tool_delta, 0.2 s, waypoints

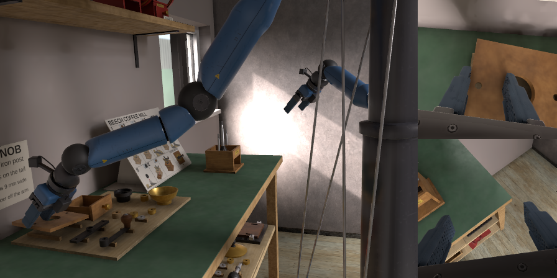R 360 178 1593, -47 71 53, 74 0 67, 94. L -468 353 914, -65 73 22, 40 8 91, 44. Base. Camera 1219, -1 18 98, 100 6 0

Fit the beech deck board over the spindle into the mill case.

R500501500 L521494484503505518491 B500500500
